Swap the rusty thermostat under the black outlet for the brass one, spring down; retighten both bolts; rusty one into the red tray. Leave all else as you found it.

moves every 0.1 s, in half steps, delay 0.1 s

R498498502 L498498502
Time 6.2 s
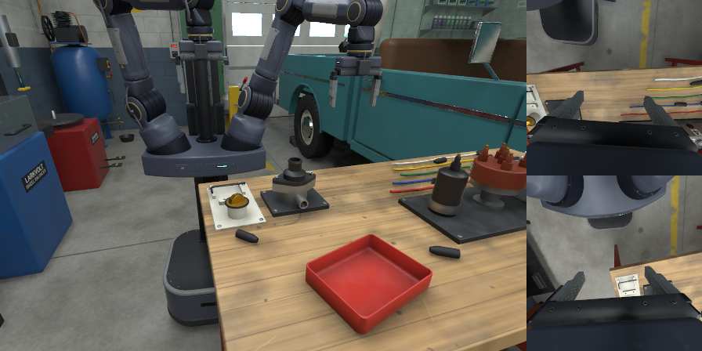C523 R461527459500600500599500515110e392463494 L567537459500600500599500515110e526467525

B504504499
B513512496
R500500500 B525523493
B534531491
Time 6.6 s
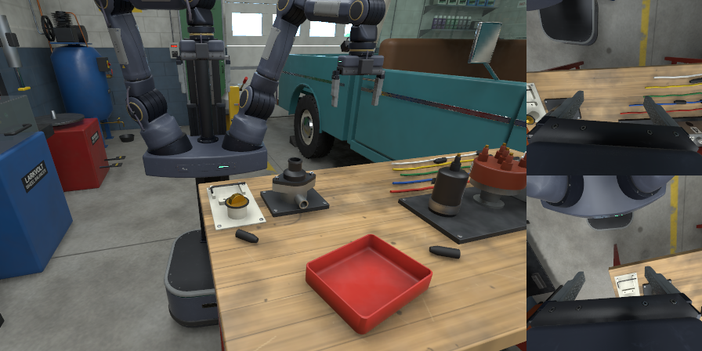C523 R463527456500600500599500514110e394463493 L569536456500600500599500514110e528467523

B534532491
B528526493
B516515496
hold
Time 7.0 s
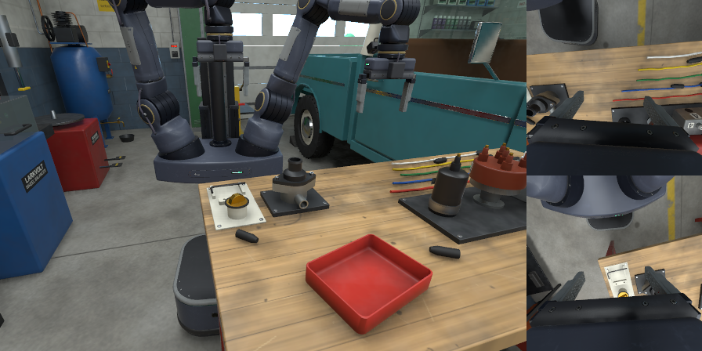C523 R477527444500600500599500512110e406463483 L582537441499600501599500512110e541467510

hold
hold
hold
hold
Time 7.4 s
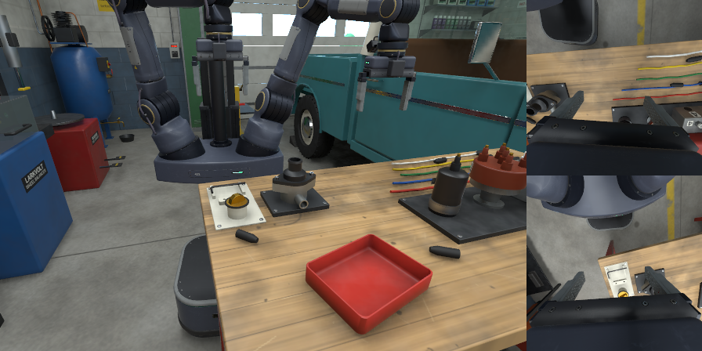C523 R476527445500600500599500512110e407463482 L581537441500600500599500512110e542467509

hold
hold
R492502494 L488500495500506500460
R485508479 L477506487500516500460
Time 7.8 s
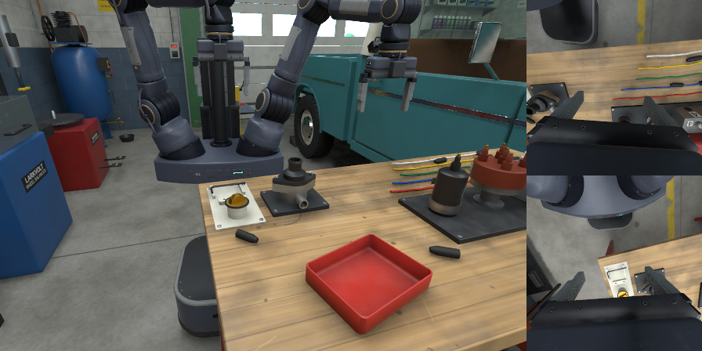C523 R476527444500600500599500512110e408463482 L581537441500600500599500512110e543467508

R472514458 L456512471500530500460
R463520440 L436518460500542500460
R454526423 L421522449500554500460
R447532413 L411526443500562500460
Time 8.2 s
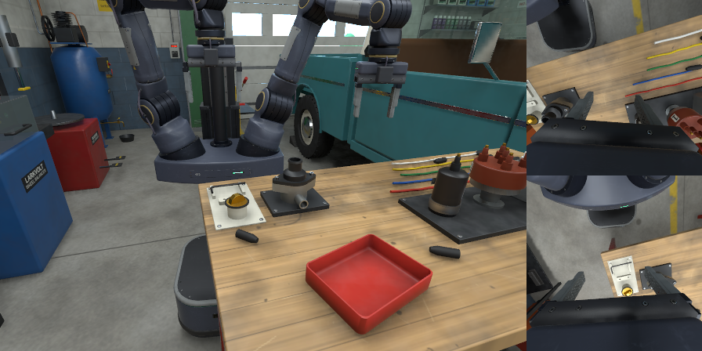C523 R471531434500600500599500512110e407464480 L572540434500600501599500488070e543468506

R445532411 L405528438498566500460
R445532409 L405528438498566500460
R445532407 L403528438498568500469
R445532407 L405528438500566500500
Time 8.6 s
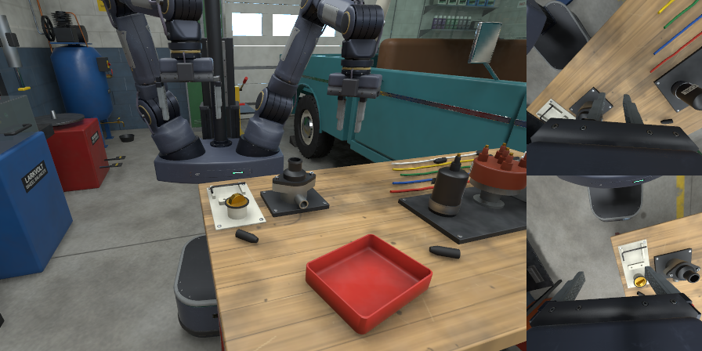C523 R460537415500600500599500512110e407465474 L553546422500600500583500445025e544469499

R451528417 L411530443500566500500
R456524429 L421532449500566500500
R469518450 L440538462498566500500
R480510471 L459542476498564502500
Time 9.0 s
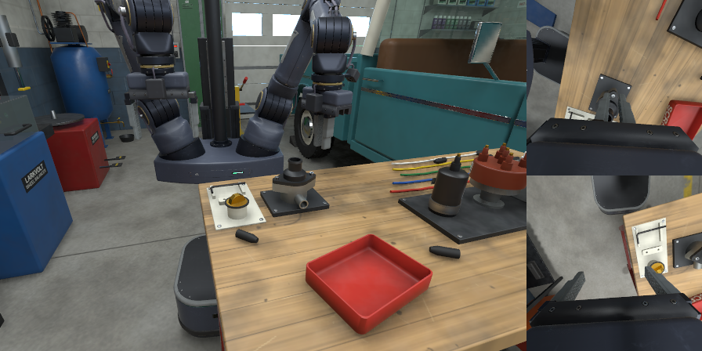C523 R450543399500600501599500512110e409468465 L536553410500600501549500413016e543471486

R493504490 L481542491498558502500
L492540498500552500500
L498530500500538500500
L500518500500522500500
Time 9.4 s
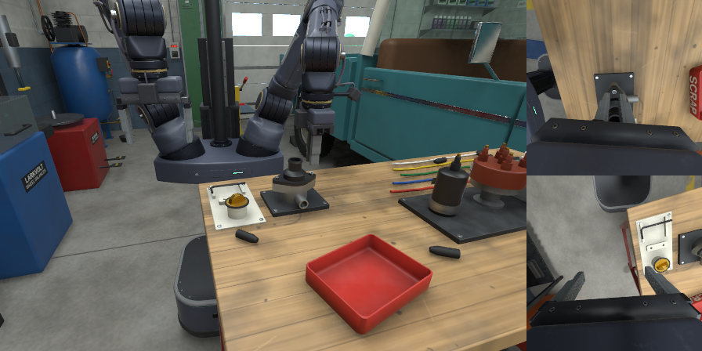C523 R448544396500600500599500512110e409470463 L532562408500600500512500401016e544474481

R498498502 L500510502498510500500
L500506504
L500504502
L500504502
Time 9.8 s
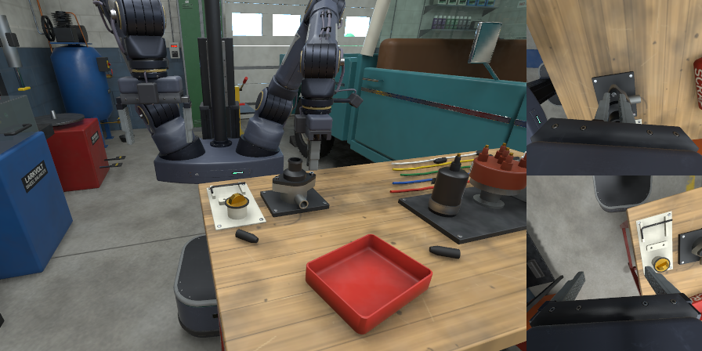C523 R448544396500600500599500512110e409469463 L532564408500600500504500400016e545475480

hold
hold
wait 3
R500498502 L498496502
hold
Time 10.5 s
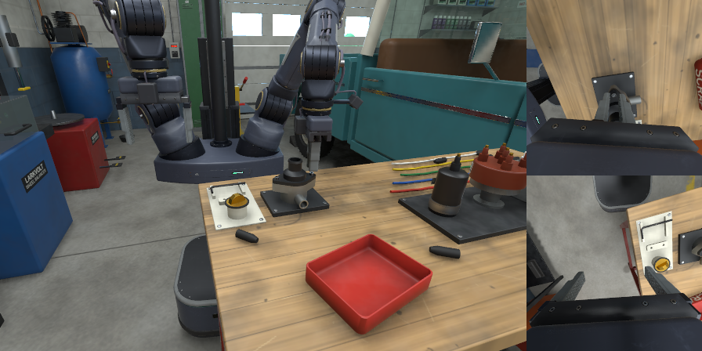C523 R448544396500600500599500512110e409469463 L532564408500600500505500400016e545475479

R500498504
hold
R498498502
L498500502
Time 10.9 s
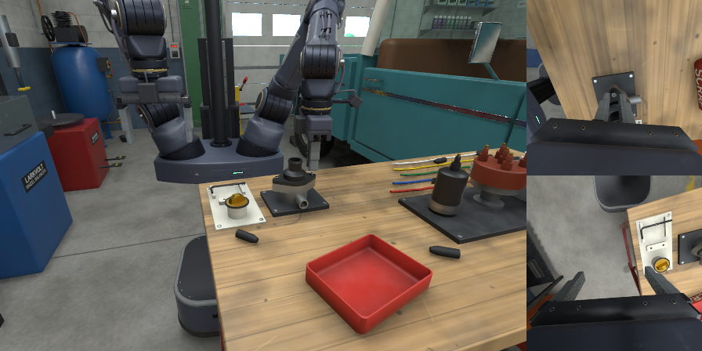C523 R449544397500600500599500512110e409469463 L532564408500600500505500400016e545475480

L500508502
L500516502
L500520502
L500518502500508500500
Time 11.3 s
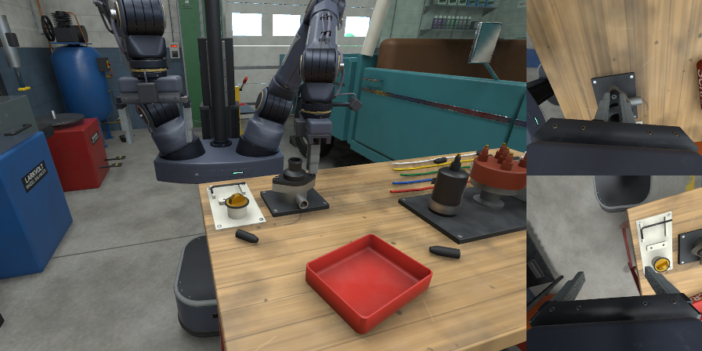C523 R448544396500600500599500512110e409469463 L532566408500600500505500400016e545475479

L500510502500548500500
L500504502500586500485
L500500502500570500500
L500500502500530500500
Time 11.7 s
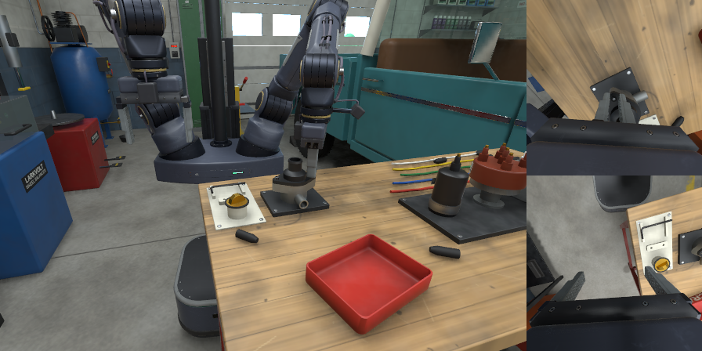C523 R448544396500600500599500512110e409469463 L532568408500600500467500406016e547476478

hold
hold
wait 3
L500500502500450500500
L500500502500400500500
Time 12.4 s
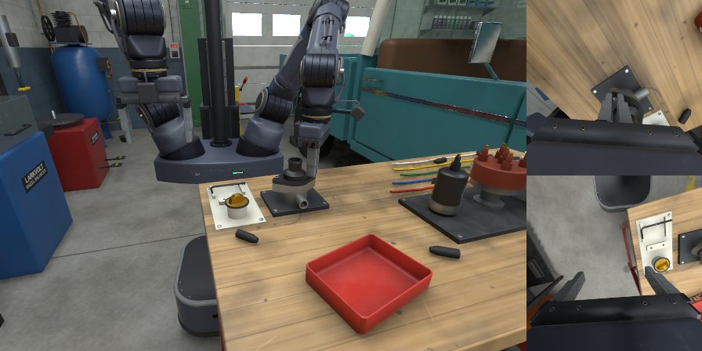C523 R448544396500600500599500512110e409469463 L532568408500600500462500408009e547477478

L500500502500374500500
L498500502500374500500
R500498502 L498500502500372500500
L498500502500372500500
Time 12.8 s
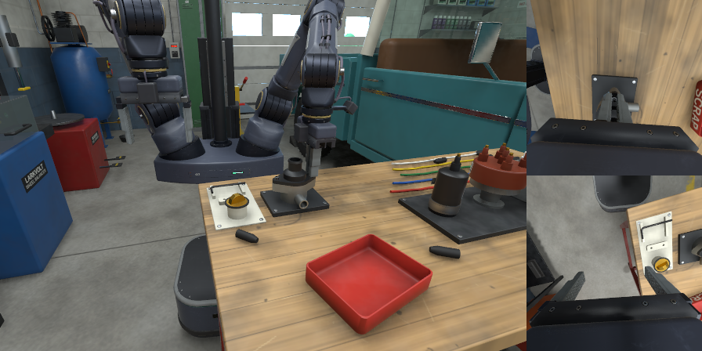C523 R448544396500600500599500512110e409469463 L532568408500600500537500407009e544475478

L500500502500372500500
L500500502500372500500
L500500502500372500500
L500500500500372500500
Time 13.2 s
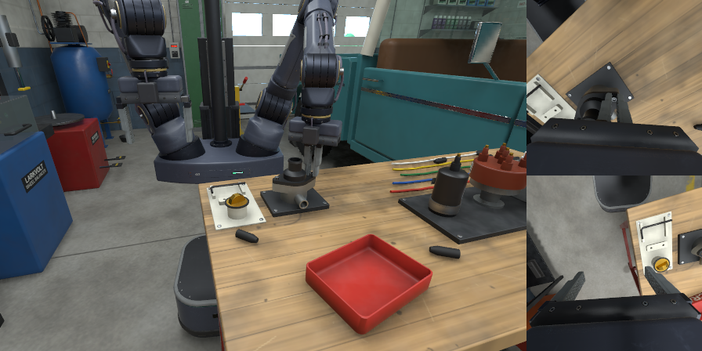C523 R448544396500600500599500512110e409469463 L532568408500600500596500471009e539473478

L500500500500374500500
L500500500500374500500
L500500500500372500500
L500500502500372500500
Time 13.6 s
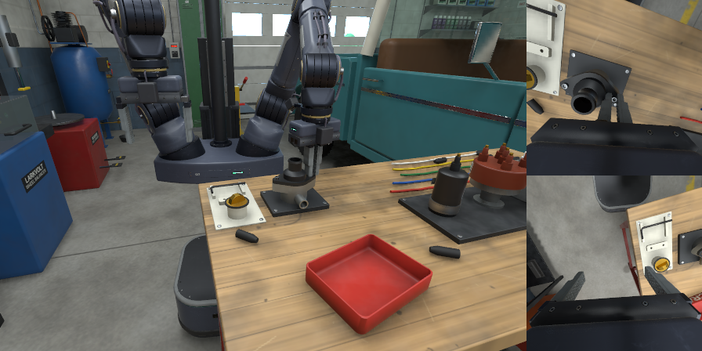C523 R448544396500600500599500512110e409469463 L532568408500600500582500557009e534472477

L500500502500372500500
L500500502500372500500
L500500502500370500500
L500500502500374498500
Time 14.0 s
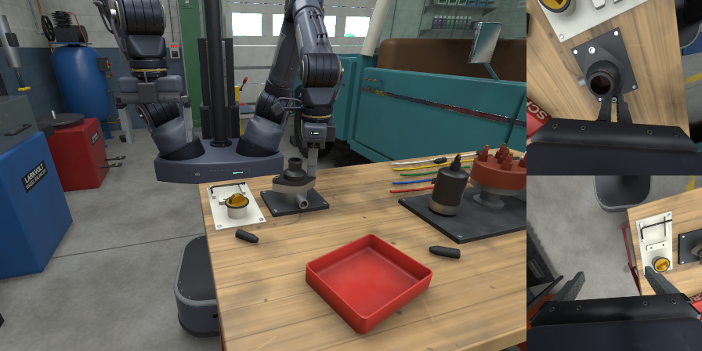C523 R448544396500600500599500512110e409469463 L532568408499600500506500600009e529471476

L500500502500372498500
L500500502500382500500
L500500502500422500500
L500500502500470500500
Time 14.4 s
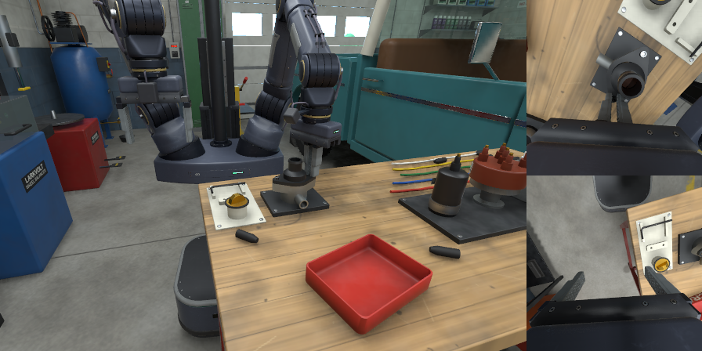C523 R448544396500600500599500512110e409469463 L532568408500600500427500568009e523470476

hold
L500500502500500500500
L500500502500500500510
L500500502500500500506
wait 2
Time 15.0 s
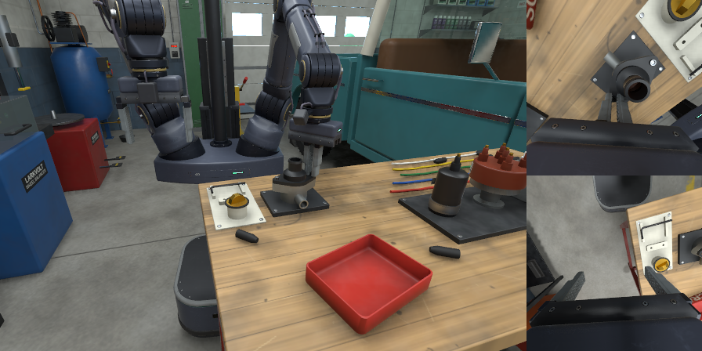C523 R448544396500600500599500512110e409469463 L532568408500600500418500558009e522470475

L500500502500508500500
L498494502500550500500
L498490502500596500500
L500488502500622500500
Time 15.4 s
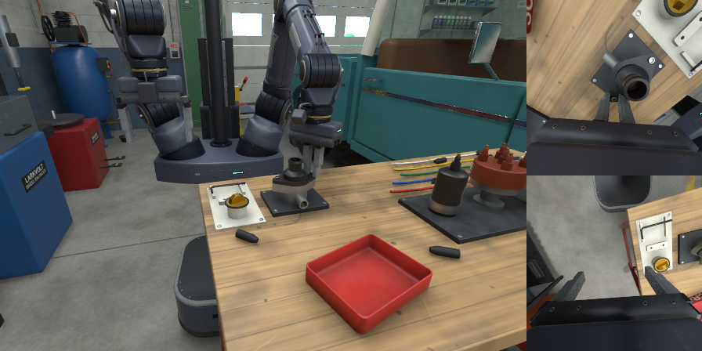C523 R448544396500600500599500512110e409469463 L532568408500600500426500568015e523470476

L504488502498628500500
L504492504500628500500
L506496504500628500500
L504500502500630500500
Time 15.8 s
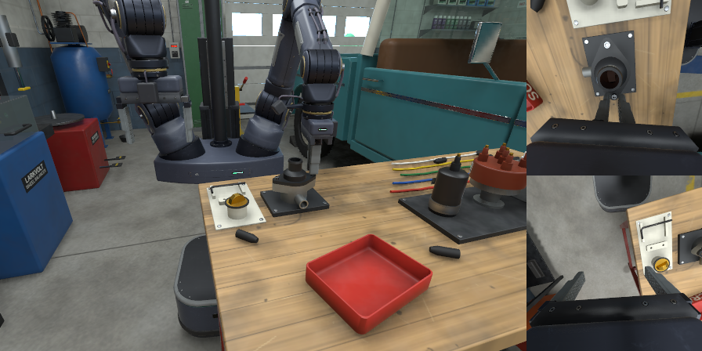C523 R448544396500600500599500512110e409469463 L532566408500600500504500600015e529470478

L502500502500628500500
L498498502500626500500
L498498502500628500500
L500498502500628500500
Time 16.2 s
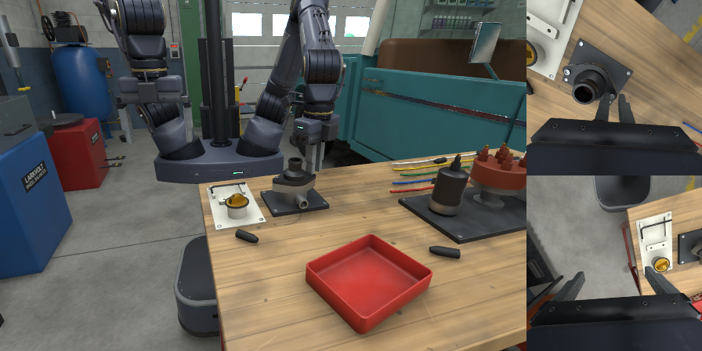C523 R448544396500600500599500512110e409469463 L533566409500600500581500559015e534471478

L500498502500626500500
L500498502500628500500
L498500502500628500500
L496502502500628500500
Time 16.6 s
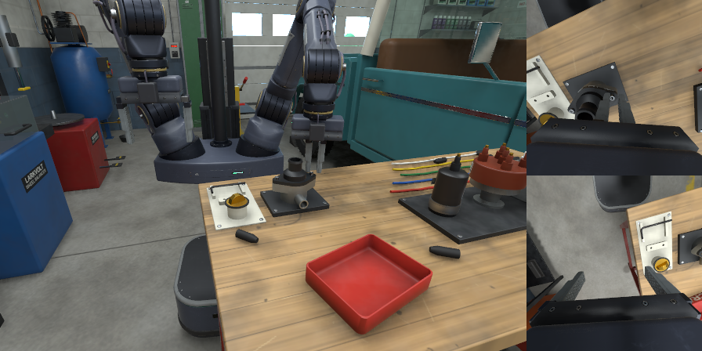C523 R448544396500600500599500512110e409469463 L533566409500600500596500473015e539473479

L494506500500628500500
L494508500500628500500
L496510500500628500500
L496506502500626500500
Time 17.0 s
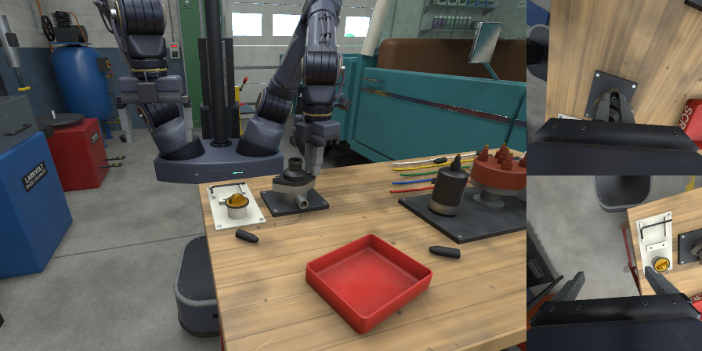C523 R448544396500600500599500512110e409469463 L532567408500600500539500408015e543475478

L498502502500618500485
L498500502500580500500
hold
hold
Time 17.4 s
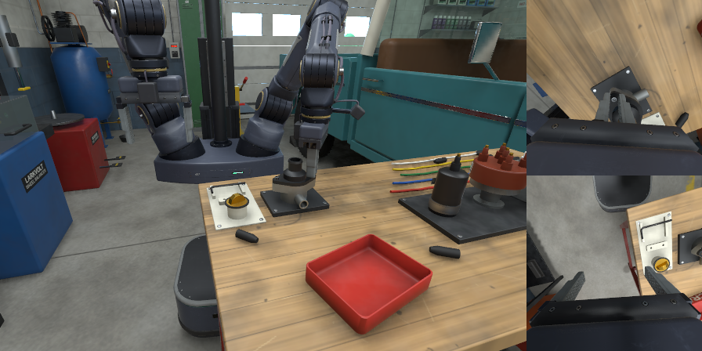C523 R448544396500600500599500512110e409469463 L532568408500600500464500407015e546476478

hold
hold
L498500502500492500500
L498500502500450500500
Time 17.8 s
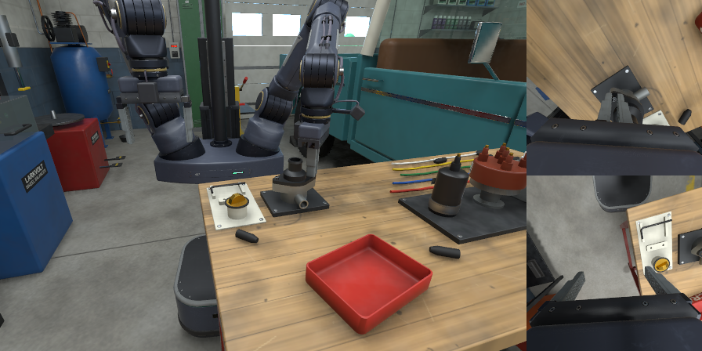C523 R448544396500600500599500512110e409469463 L532568408500600500462500407009e546476478

L498500502500404500500
L498500502500378500500
L498500502500372500500
L498500502500374500500
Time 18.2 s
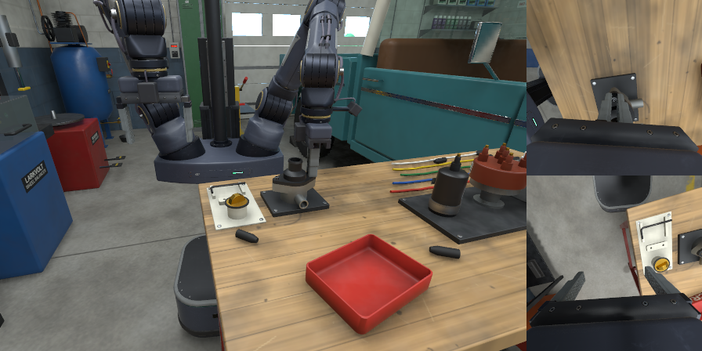C523 R448544396500600500599500512110e409469463 L532568408500600500516500401009e544475478

L498500502500372500500
L498500502500372500500
L498500502500372500500
L498500502500370500500
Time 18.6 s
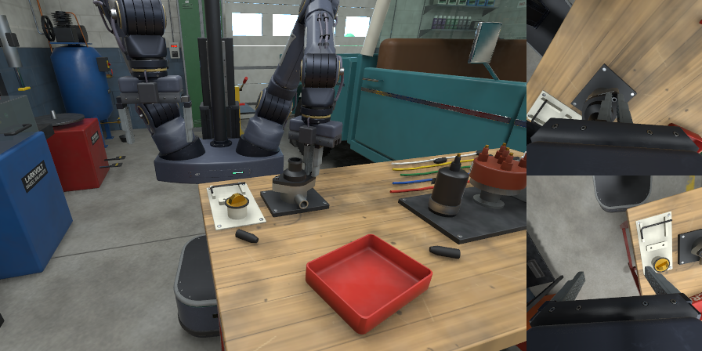C523 R448544396500600500599500512110e409469463 L532568408500600500587500450009e540474477

L498500502500372500500
L498500502500372500500
L498500502500374500500
L498500502500374500500
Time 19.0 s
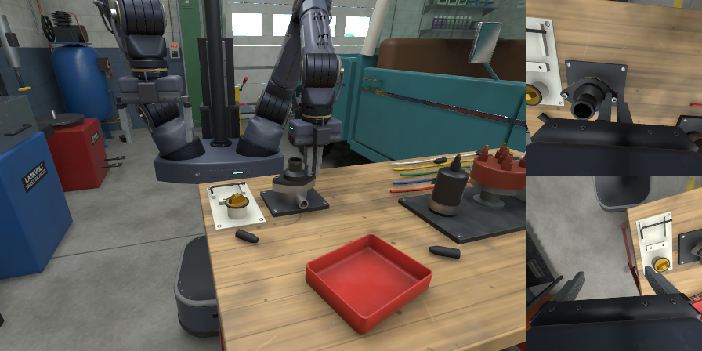C523 R448544396500600500599500512110e409469463 L532568408500600500592500538009e535472477

L500500502500374500500
L500500502500374500500
L500500502500372500500
L500500502500374500500
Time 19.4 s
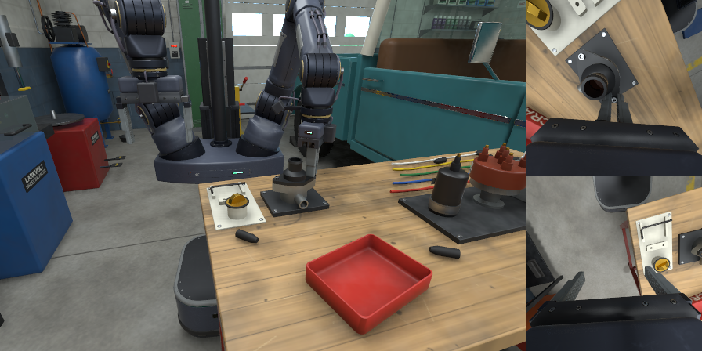C523 R448544396500600500599500512110e409469463 L532568408500600500528500596009e530471477

L500500502500372500500
L500500502500374498500
L500500502500380498510
L500500502500424500506
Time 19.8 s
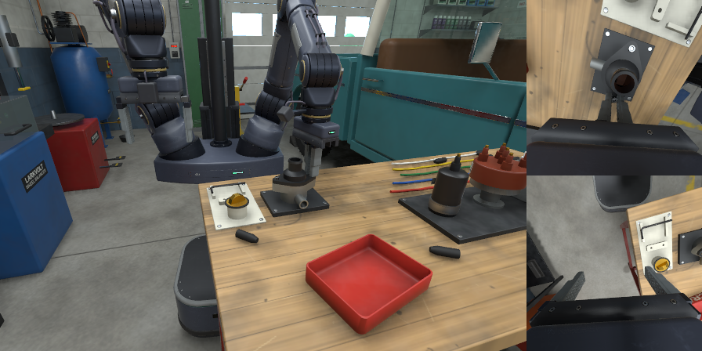C523 R448544396500600500599500512110e409469463 L532568408500600500443500582009e524470476

L500500502500468500500
hold
hold
hold
